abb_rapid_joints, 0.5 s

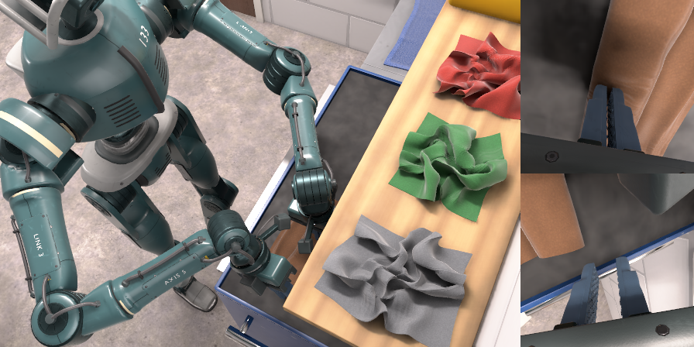R joints 71 44 -73 105 54 -82 -31, 547 -188 477, 47 -1 -88, 88 0 47, 19. L joints 69 -1 -70 61 58 -94 -34, 541 -29 416, 8 1 -100, -100 0 -8, 4. Torso joints 498. Base. Camera 736 -403 1417, -34 39 -86, 86 49 -12
T_ROB_R: MoveAbsJ [71.2,43.8,-73.3,104.7,53.8,-82.4,-31.5], vmax, fine, tool0;
T_ROB_R: g_MoveTo 19.4;
T_ROB_L: MoveAbsJ [69.4,-0.6,-69.7,60.8,57.9,-94.4,-34.3], vmax, fine, tool0;
T_ROB_L: g_MoveTo 3.8;
Set_torso [498.2];
Set_base [0.0,0.0,0.0];

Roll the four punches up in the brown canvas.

T_ROB_L: MoveAbsJ [68.8,-0.6,-68.9,60.9,60.0,-96.6,-34.4], vmax, fine, tool0;
T_ROB_L: g_MoveTo 6.9;
Set_base [-0.1,0.0,0.0];
